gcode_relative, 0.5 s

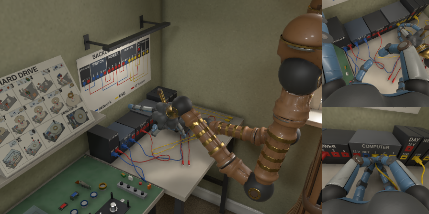R 794 -138 57, 98 -6 -18, -17 -76 -63, 1, tips 0 -10 177, 10 -1 178, 0 11 179, -10 -1 178. L 665 144 223, 65 -36 -67, 8 -84 53, 30, tips 0 25 163, 146 0 158, 0 -25 163, -146 0 157. Base. Camera -11 1209 1011, 45 -74 -49, -85 -52 0

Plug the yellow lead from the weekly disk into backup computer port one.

T1 G91 G1 X0.0 Y0.0 Z0.0 A0.0 B0.0 C0.0 S24.7
T1 M100 (thumb) 0.0 -28.2 11.1
T1 M100 (index) 37.8 0.3 17.1
T1 M100 (middle) -0.7 39.8 19.1
T1 M100 (ring) -39.3 -0.2 17.9
